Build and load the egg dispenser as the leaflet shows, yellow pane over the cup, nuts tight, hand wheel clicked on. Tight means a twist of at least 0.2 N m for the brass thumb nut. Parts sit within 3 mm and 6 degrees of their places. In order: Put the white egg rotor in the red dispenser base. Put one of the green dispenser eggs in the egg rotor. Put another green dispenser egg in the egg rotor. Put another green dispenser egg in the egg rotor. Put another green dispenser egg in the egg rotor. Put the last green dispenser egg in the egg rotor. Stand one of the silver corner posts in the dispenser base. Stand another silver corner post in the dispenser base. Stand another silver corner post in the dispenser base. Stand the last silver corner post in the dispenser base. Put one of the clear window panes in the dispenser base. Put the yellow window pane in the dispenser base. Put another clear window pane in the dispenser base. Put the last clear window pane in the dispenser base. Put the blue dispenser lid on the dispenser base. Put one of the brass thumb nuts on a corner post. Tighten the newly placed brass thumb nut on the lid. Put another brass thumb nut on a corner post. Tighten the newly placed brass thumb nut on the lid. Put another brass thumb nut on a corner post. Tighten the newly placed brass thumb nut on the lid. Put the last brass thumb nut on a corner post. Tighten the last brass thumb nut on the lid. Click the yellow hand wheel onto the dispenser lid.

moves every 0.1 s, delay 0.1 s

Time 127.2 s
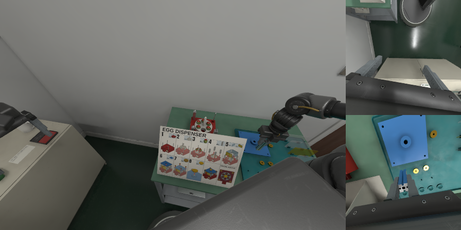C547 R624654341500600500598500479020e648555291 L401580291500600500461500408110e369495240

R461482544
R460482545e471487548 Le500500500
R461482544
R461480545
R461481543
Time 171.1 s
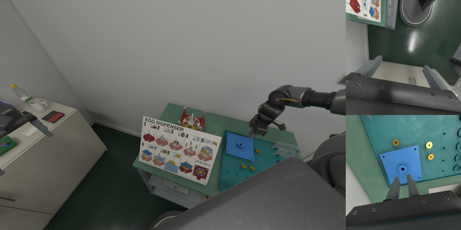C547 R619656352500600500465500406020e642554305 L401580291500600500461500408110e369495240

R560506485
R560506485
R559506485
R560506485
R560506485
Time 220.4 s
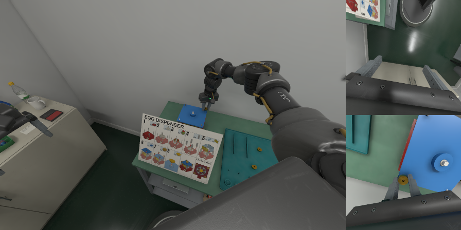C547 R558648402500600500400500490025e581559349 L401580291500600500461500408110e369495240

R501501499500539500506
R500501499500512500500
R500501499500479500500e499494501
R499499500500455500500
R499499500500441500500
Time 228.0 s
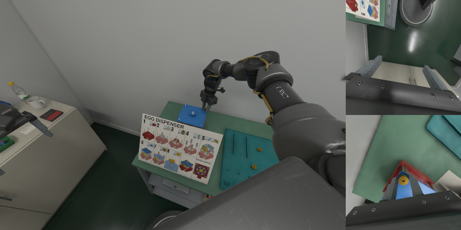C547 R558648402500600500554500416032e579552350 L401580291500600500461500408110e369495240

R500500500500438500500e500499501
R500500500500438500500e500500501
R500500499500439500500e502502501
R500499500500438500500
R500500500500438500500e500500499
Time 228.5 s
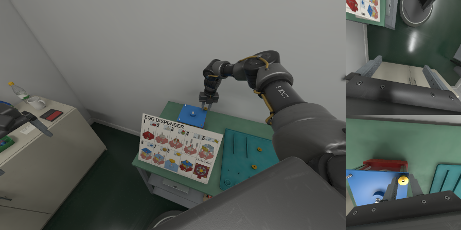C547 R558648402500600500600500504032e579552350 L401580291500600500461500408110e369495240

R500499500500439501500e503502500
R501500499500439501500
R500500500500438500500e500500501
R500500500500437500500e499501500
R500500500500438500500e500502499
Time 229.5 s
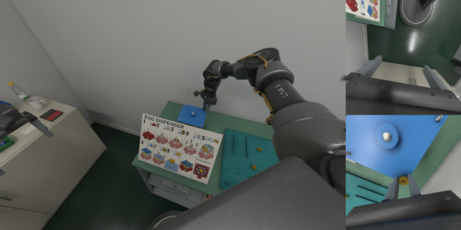C547 R558648402500600500464500593025e579550350 L401580291500600500461500408110e369495240

hold
R500500500500500500492
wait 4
R500500500500524500500
R500500500500547500500
R500500500500561500500
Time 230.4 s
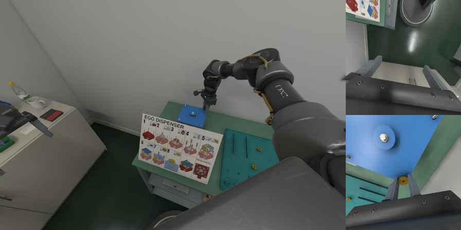C547 R558648402500600500471500596025e579550350 L401580291500600500461500408110e369495240

R500500500500562500500
R500500500500562500500
R500500500500561500500
R500500500500561500500
R500500500500561500500
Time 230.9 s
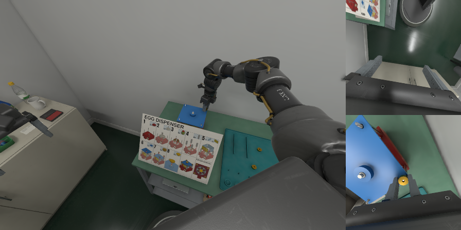C547 R558648402500600500575500566025e580556350 L401580291500600500461500408110e369495240

R500500500500562500500e502506498
R500499500500562500500e501500499
R500499500500562500500
R500499500500562500500e501499499
R500499500500561499500e500498499
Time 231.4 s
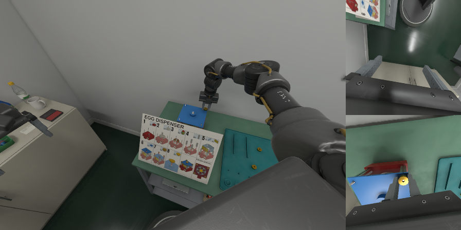C547 R558648402500600500597500478025e581558350 L401580291500600500461500408110e369495240

R500499500500561499500e500498500 Le500500500
R500499500500562500500e500500500
R500499500500563500500e499498500
R500499500500562500500
R500499500500561500500e500501501
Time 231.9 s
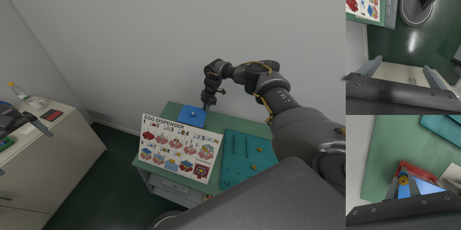C547 R558649402500600500520500402025e581558350 L401580291500600500461500408110e369495240

R500499500500562500500e500499501
R500499500500562500500e500496500
R500499500500562500500
R500499500500562500500e500500501
R500499500500562500500e500500501
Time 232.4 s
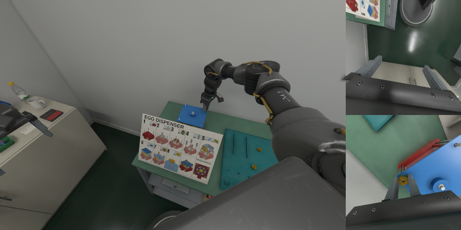C547 R558649402500600500432500426025e581559350 L401580291500600500461500408110e369495240

R500499500500563500500e500499501
R500499500500563500500
R500499500500558500510
R500499500500538500507
R500499500500512500500
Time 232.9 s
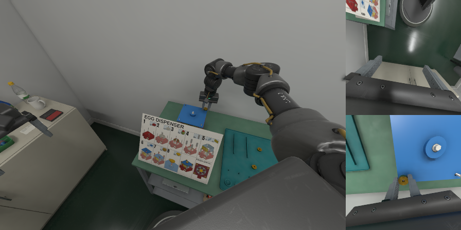C547 R558648402500600500404500528031e581560349 L401580291500600500461500408110e369495240

R500500499500479500500e499494502
R500500499500454500500
R500500500500441500500
R500500500500439500500
R500500500500438500500
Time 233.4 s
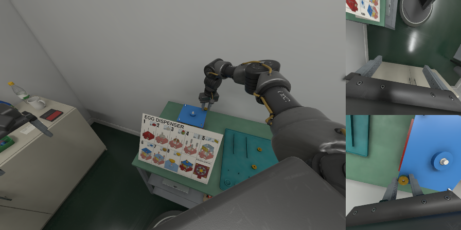C547 R558648402500600500403500475032e581558350 L401580291500600500461500408110e369495240

R500499500500439500500e497487502
R500499499500439500500
R500499500500439500500
R500500499500438500500
R500500500500438500500e498496500
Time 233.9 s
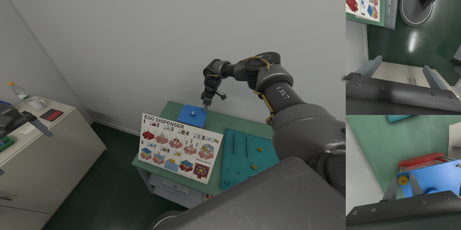C547 R558648402500600500473500404032e580552350 L401580291500600500461500408110e369495240

R500500500500438500500
R500500500500439500500e500501500
R500500500500439500500e501503500
R501500500500439500500
R500499500500438500500e500500500
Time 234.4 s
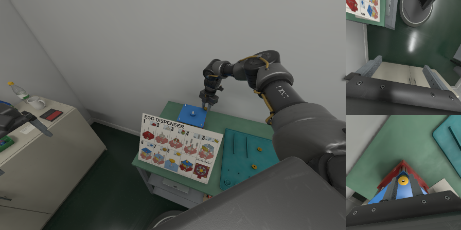C547 R558648402500600500569500428032e579551350 L401580291500600500461500408110e369495240

R499499499500437500500
R500500499500438500500e502502500
R500500500500438500500
R501500500500439501500e502501500
R500500500500438501500e502501500
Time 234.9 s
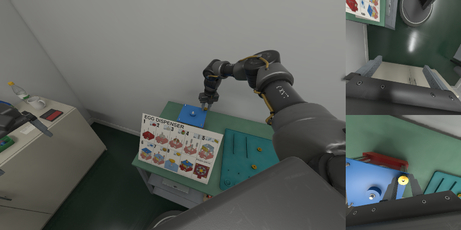C547 R558648402500600500597500524032e579551350 L401580291500600500461500408110e369495240

R501500500500438500500e501501499
R500501500500438500500e499501500
R499498501500438500500e498498500
R500499500500438500500e500500501
R500500499500438500500
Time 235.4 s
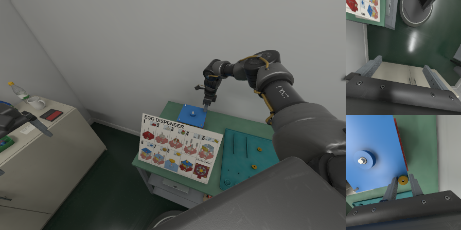C547 R558648402500600500527500596032e579551350 L401580291500600500461500408110e369495240

R500500499500443500486
R500500500500462500500
R500500500500484500500
hold
hold
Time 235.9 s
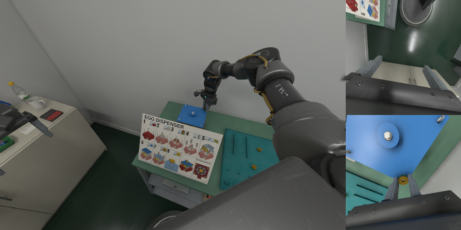C547 R558649402500600500463500593025e579549350 L401580291500600500461500408110e369495240

R500500500500500500492
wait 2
R500500500500523500500
R500500500500547500500
R500500500500561500500
R500500500500562500500
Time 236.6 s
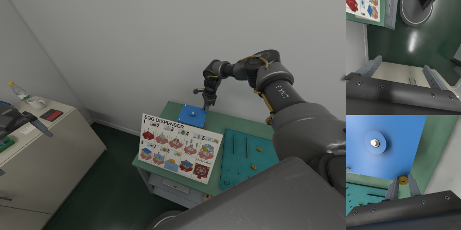C547 R558649402500600500501500600025e579551350 L401580291500600500461500408110e369495240

R500500500500562500500
R500500500500562500500
R500499500500562500500
R500499500500562500500
R500499500500562500500e501506499
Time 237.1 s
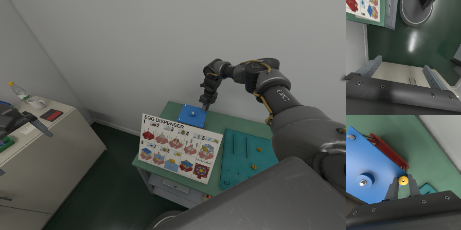C547 R558649402500600500587500549025e580557350 L401580291500600500461500408110e369495240

R500499500501561500500e502502501
R500499500501561500500e502500501
R500499500500562500500e500499500
R500499500500561500500
R500499500500561500500e500500500
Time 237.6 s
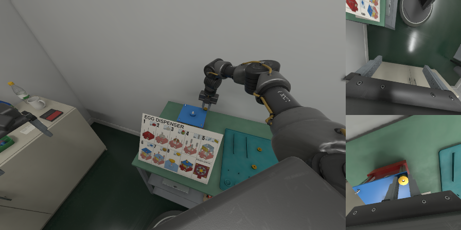C547 R558648402500600500586500448025e581558350 L401580291500600500461500408110e369495240

R500499500500562500500e500498500
R500499500500562500500e500497500
R500499500500561500500e500499500
R500499500500561500500e500499500
R500499500500562500500
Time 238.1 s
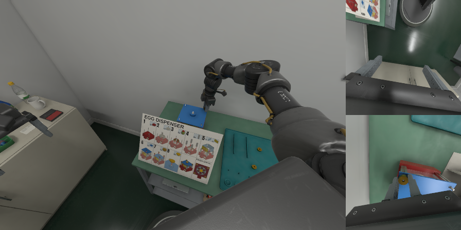C547 R558649402500600500499500400025e581558350 L401580291500600500461500408110e369495240

R500499500500562500500e500501501
R500499500500562500500e500499501
R500499500500562500500e500497500
R500499500500562500500e500498500
R500499500500562500500e500499500
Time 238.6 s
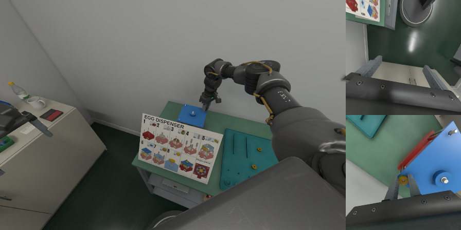C547 R558649402500600500413500451025e581558350 L401580291500600500461500408110e369495240

R500499500500562500500
R500499500500558500510e500504500
R500499500500538500506
R500499500500512500500
R500499500500479500500
